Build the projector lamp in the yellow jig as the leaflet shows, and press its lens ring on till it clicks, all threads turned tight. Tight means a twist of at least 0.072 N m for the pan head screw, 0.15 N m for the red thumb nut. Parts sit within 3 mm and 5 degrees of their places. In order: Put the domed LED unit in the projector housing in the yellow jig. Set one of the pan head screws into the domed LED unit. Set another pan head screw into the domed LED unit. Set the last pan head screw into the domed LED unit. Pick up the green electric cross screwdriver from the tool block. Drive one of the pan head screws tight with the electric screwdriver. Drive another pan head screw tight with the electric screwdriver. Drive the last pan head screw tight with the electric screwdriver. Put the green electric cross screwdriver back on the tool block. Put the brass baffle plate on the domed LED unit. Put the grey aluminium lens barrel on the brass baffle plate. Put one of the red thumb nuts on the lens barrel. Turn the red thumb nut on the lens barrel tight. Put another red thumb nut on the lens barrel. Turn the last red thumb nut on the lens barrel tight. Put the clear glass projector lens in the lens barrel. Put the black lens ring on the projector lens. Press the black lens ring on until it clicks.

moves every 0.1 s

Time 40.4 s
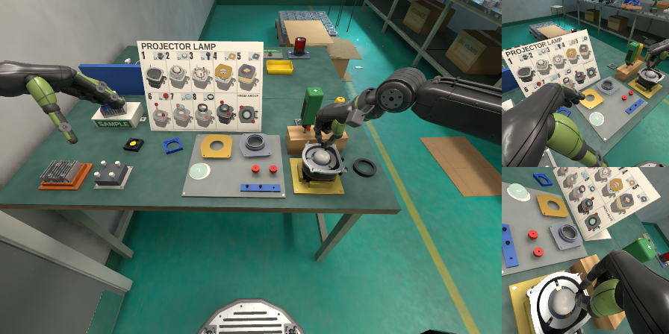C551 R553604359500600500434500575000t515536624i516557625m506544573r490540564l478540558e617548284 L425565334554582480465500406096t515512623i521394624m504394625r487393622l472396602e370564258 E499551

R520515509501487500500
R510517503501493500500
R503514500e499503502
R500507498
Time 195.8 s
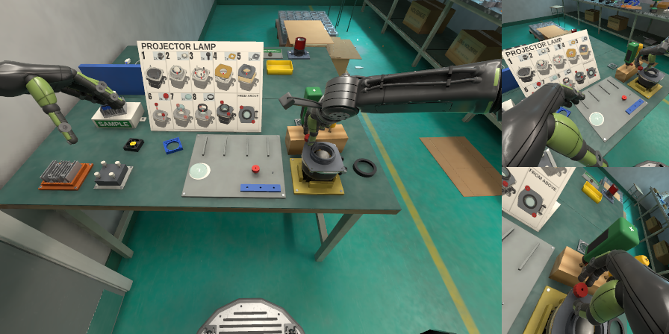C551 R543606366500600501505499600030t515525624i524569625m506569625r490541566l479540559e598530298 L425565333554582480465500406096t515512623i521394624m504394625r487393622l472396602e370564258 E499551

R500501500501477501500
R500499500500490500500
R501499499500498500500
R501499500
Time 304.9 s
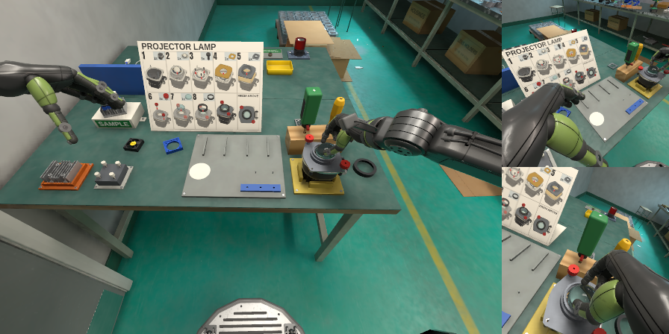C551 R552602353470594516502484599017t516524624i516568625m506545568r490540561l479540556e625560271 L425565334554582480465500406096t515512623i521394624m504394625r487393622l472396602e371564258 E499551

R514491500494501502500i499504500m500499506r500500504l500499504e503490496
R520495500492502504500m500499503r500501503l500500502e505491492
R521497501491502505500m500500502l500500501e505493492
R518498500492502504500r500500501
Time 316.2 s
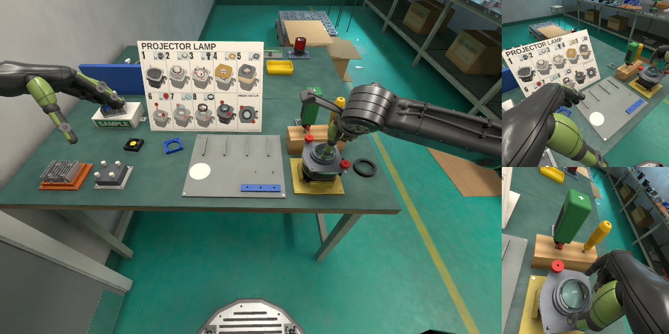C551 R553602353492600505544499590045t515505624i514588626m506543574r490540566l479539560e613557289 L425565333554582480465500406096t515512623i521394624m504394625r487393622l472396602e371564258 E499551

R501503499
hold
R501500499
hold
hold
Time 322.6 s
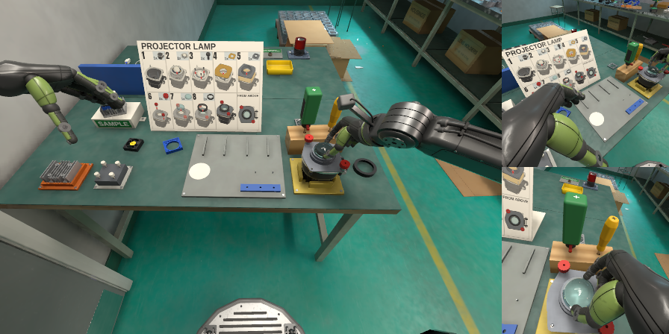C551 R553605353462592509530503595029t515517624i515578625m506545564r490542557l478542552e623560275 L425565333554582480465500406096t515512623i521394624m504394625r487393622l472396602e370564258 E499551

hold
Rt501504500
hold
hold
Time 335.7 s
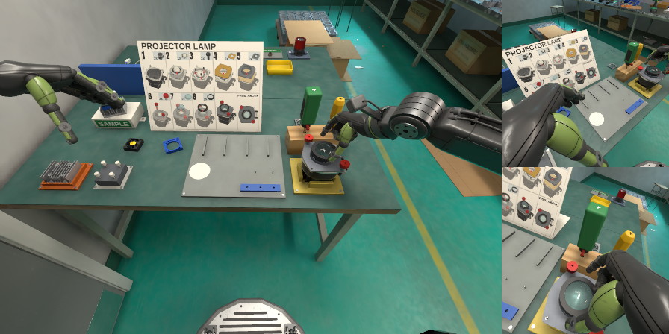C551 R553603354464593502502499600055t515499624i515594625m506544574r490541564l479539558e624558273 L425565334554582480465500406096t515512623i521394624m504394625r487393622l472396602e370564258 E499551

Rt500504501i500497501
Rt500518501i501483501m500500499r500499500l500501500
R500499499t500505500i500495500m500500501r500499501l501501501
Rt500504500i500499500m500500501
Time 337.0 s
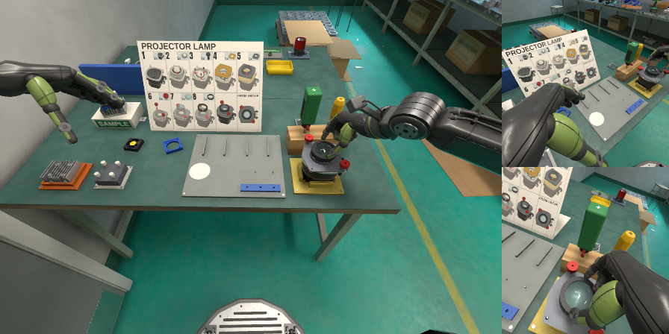C551 R552603354464593502502499600035t515512624i515581625m506544574r490540566l478539560e624558273 L425565334554582480465500406096t515512623i521394624m504394625r487393622l472396602e370564258 E499551

R500504498501501501500
R500505498
R501505499
R501506499
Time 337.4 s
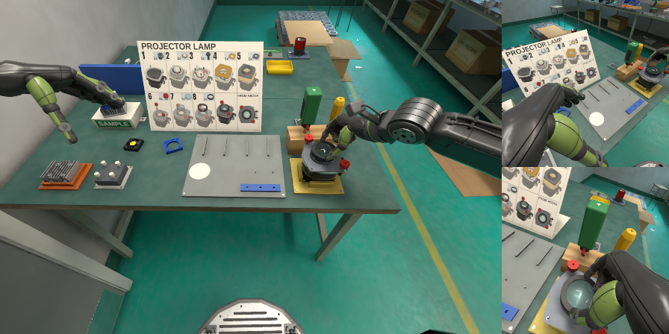C551 R552604354463593503503497600035t515512624i515581625m506544574r490540566l478539560e624559273 L425565334554582480465500406096t515512623i521394624m504394625r487393622l472396602e370564258 E499551

R500508499
R500510499
R500513498
R500515498t498501500
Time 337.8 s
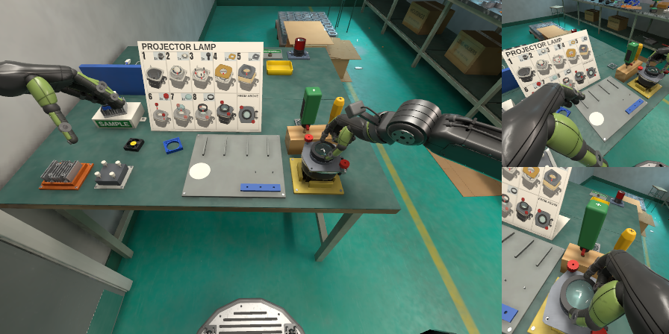C551 R552605355463593505503496600036t516511624i516580625m506544574r490540566l478539560e624560274 L425565334554582480465500406096t515512623i521394624m504394625r487393622l472396602e371564259 E499551

R500517498i499502500
R500520498t497501501
R500522499
Rt496502501
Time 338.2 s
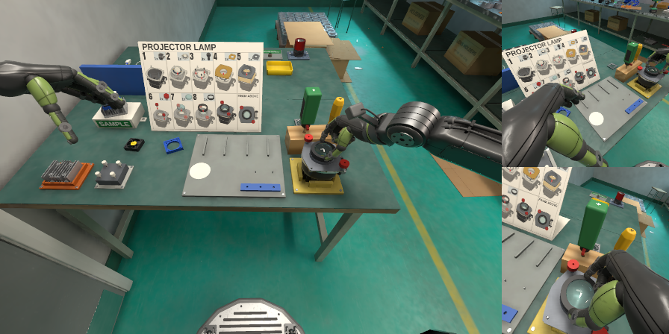C551 R553605355462592505503495600037t517511624i516581625m506544574r490540566l478539560e624560274 L425565334554582480465501406096t515512623i521394624m504394625r487393622l472396602e371564260 E499551

R500521498
Ri498502501
Rt497504500i499498501
R501519499t498510500i499493501r500500499l501500499
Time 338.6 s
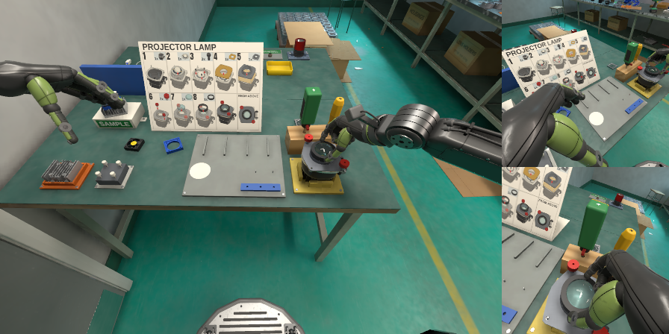C551 R553605355462592507503494600040t515507625i515581625m506544574r490540566l478539560e624560274 L425565334554582480465500406096t515512623i521394624m504394625r487393622l472396602e371564260 E499551

R501513499t499508500i500496501
R501504499t499504500i499501501r500501500
R501490498t500501500i500504501r500500501l500500501e499492503
R501477496i499505500l500500501e501486501
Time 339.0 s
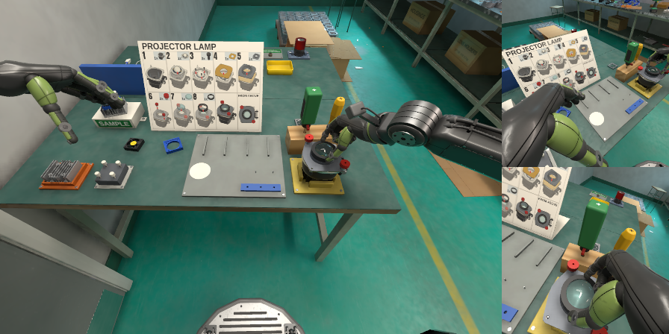C551 R553604354463593504503497600039t515509625i515582626m506544574r490541566l479539559e624559273 L425565334554582480465500406096t515512623i521394624m504394625r487393622l472396602e371564259 E499551

R505471484499499503500t500499500i500504500
R509474469499499506500i500502500
R512478462499500507500
R512481462499499507500
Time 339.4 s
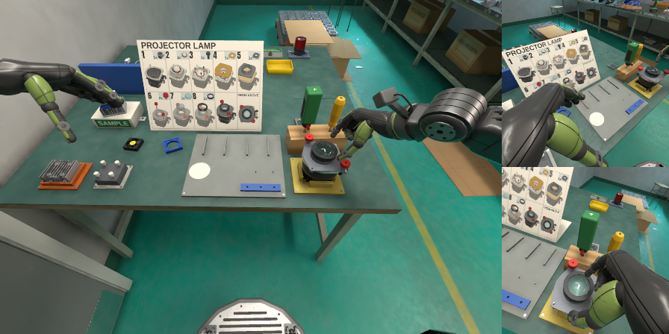C551 R555593343457590503503498600042t515508625i515586626m506544574r490540566l479539560e629554262 L425565333554582480465500406096t515512623i521394624m504394625r487393622l472396602e371564258 E499551

R512483464499499507500
R511483465499499508500
R511483465499499508500
R510484466499499507500
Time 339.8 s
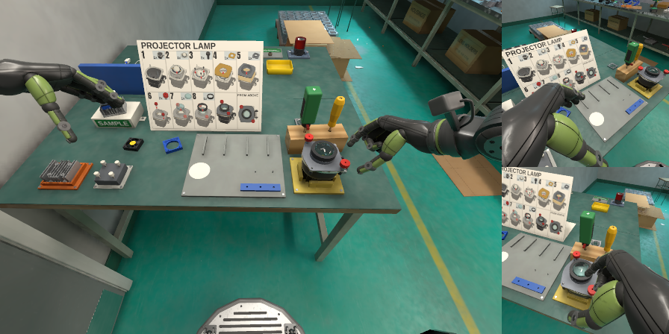C551 R560585328447585502502499600042t515508625i515586626m506544574r490540566l479539560e633551244 L425565334554582480465500406096t515512623i521394624m504394625r487393622l472396602e371564259 E499551

R508487473499499505500
R505491482499499503500
R502495491
hold
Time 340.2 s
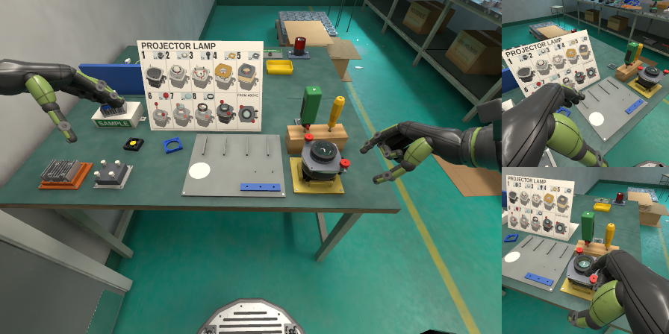C551 R562581320443582501501500600042t515508625i515586626m506544574r490540566l479539560e634549233 L425565334554582480465500406096t515512623i521394624m504394625r487393622l472396602e370564259 E499551

hold
hold
hold
hold
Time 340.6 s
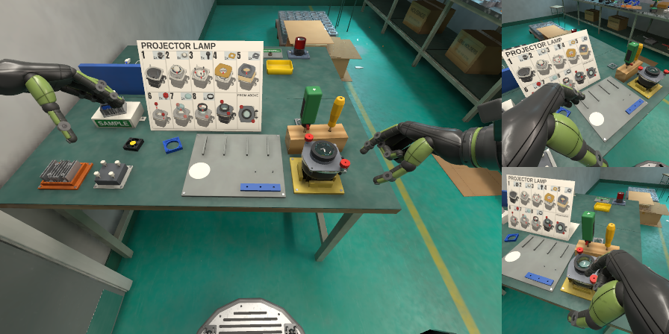C551 R562582320443582500501500600042t515508625i515586626m506544574r490540566l479539560e634549233 L425565334554582480465500406096t515512623i521394624m504394625r487393622l472396602e371564259 E499551

hold
hold
hold
hold
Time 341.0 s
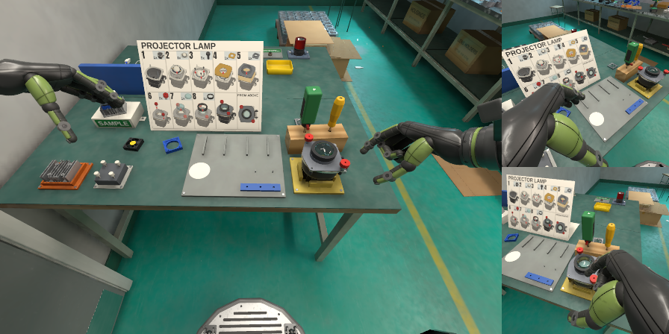C551 R562582320443582500501500600042t515508625i515586626m506544574r490540566l479539560e634549233 L425565334554582480465500406096t515512623i521394624m504394625r487393622l472396602e371564259 E499551

hold
hold
hold
hold
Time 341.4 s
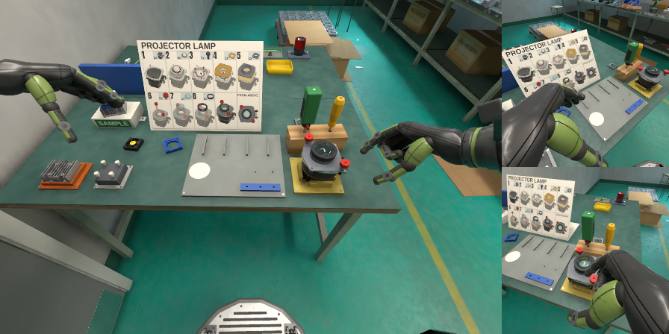C551 R562582320443582500501500600042t515508625i515586626m506544574r490540566l479539560e634549233 L425565334554582480465500406096t515512623i521394624m504394625r487393622l472396602e371564259 E499551

done
